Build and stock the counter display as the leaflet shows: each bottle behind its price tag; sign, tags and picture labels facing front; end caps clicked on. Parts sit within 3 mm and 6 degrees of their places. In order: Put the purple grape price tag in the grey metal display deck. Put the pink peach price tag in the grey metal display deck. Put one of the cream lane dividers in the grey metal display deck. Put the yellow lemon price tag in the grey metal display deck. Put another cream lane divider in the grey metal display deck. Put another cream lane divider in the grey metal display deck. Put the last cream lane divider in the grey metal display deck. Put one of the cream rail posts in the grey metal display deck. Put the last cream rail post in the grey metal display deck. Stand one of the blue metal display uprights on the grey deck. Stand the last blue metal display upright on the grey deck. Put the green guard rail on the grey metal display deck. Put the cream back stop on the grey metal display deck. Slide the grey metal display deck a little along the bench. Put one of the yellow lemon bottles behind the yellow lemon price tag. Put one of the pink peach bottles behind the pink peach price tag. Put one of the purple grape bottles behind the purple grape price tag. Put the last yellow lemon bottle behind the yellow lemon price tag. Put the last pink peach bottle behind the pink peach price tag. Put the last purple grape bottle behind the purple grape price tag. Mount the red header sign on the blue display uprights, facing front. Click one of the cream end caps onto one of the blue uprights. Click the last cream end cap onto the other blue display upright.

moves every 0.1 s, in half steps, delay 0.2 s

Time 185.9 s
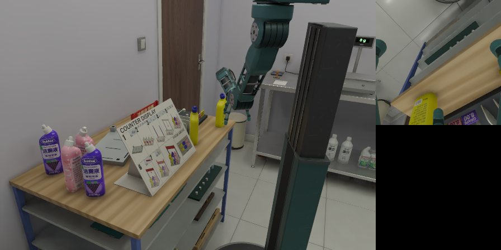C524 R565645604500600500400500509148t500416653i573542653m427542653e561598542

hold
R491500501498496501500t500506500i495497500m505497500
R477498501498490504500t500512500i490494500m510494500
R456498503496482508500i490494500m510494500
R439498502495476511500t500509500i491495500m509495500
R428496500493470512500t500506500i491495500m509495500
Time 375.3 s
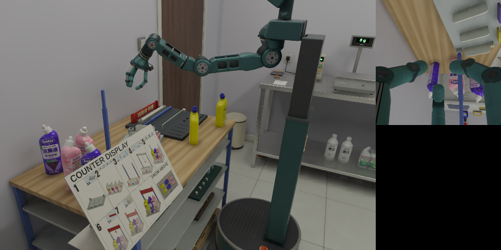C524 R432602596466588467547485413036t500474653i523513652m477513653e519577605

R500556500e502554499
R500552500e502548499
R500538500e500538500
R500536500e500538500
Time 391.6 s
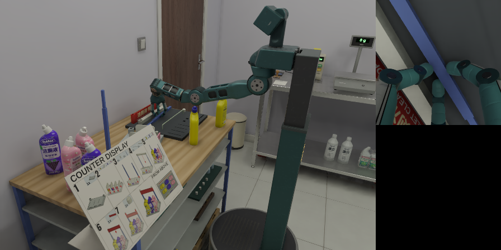C524 R456670670505599514519512403020t500483653i519511653m485508653e517620617

Rt500519491i476486485m522487484
Rt500528484i464479474m532481472
Rt500520488i468481478m526485478
Rt500513492i470482480m521488483
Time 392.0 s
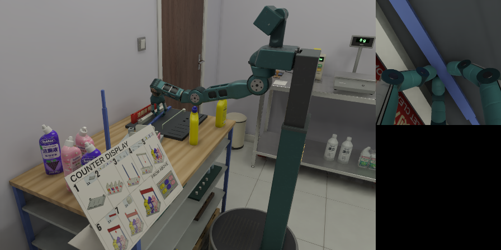C524 R456670670505599514519512403011t500491649i519511653m492505650e517620617

Ri469482481m520488484
hold
hold
hold
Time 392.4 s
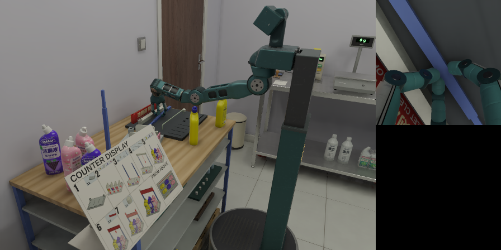C524 R456670670505599514519512403008t500493648i520511653m494504649e517620617

R500498500
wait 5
R500496500
R500488500
R500480500
R502484499
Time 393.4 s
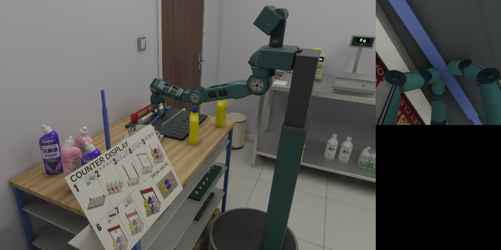C524 R456670670505599514519512403008t500493648i520512653m494504649e517620617

R502492499
R500498500t500515490i466480476m524486480
Rt500517488i463479472m526485476
Rt500520486i460477468m529483472
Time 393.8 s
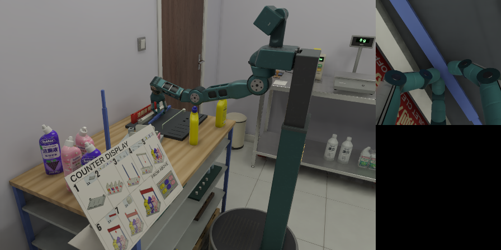C524 R456667670505599514519512403008t500494648i520511653m494504649e516620617

Ri460477469m529483473
R500494500
R500486500e500490500
R500474500e500478500
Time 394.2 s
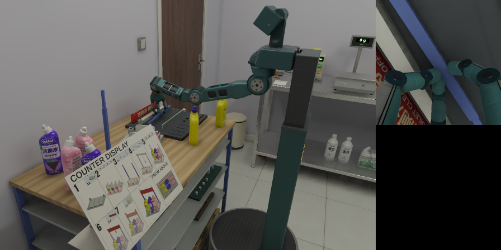C524 R456667670505599514519512403007t500494647i520511653m494504649e516620617

R502466499e502468499
R502458499e502460499
R502452499e500456500
R500448500e500454500
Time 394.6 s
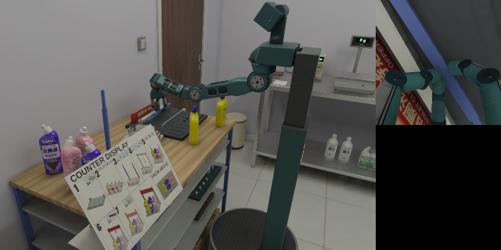C524 R456661670505599514519512403007t500495647i520511653m494504649e516616617

R500452500e500456500
R500456500e500458500
R500460500e500460500
R500462500e500462500
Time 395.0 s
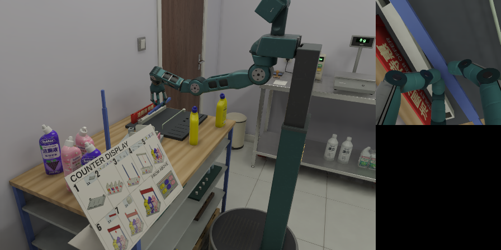C524 R456651670505599514519512403007t500495647i520511653m494504649e516607617

R500462500e500464500
R502464499e502466499
R502464499e502462499
R500460500e502456499
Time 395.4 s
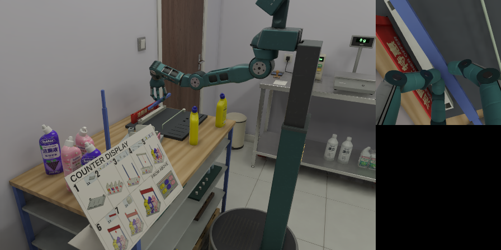C524 R456644670505599514519512403007t500495647i520511653m494504649e516599618

R500456500e500456500
R500454500e500458500
R500460500e500460500
R500460500e500462500
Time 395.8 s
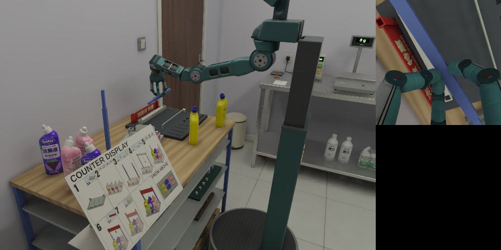C524 R456635670505599514519512403007t500495647i520511653m494504649e516590617

R502464499e502464499
R502460499e502460499
R499454498e500454500
R499454498e500456500
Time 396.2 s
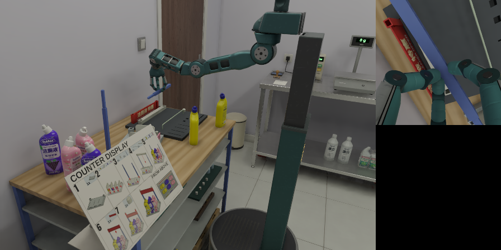C524 R456628670505599514519512403007t500495647i520511653m494504649e516583617

R500456500e500458500
R500462500e501460502
R500462500e501460502
R500460500e501460502
